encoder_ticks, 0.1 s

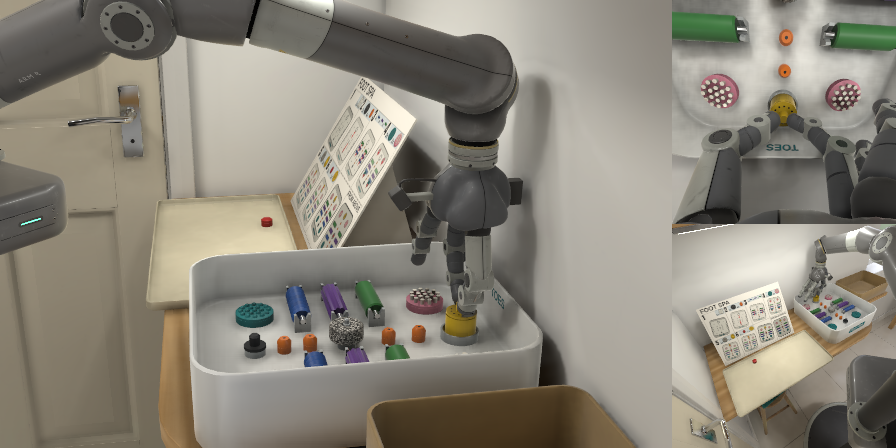R joints -15 61 29 52 -49 86 -122, 702 348 98, -2 3 -100, -70 71 3, 7, tips 0 -17 176, 30 113 166, 0 14 178, -30 113 166. Torso joints 758. Base. Camera 1129 -534 539, -55 77 -34, 81 58 0
1873,2743,2374,2638,1489,3026,664,7,0,-17,176,30,113,166,0,14,178,-30,113,166,758,0,0,2048

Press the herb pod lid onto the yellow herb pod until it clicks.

1872,2750,2374,2641,1491,3015,670,0,0,-13,174,30,113,166,0,8,175,-30,112,167,758,0,0,2048
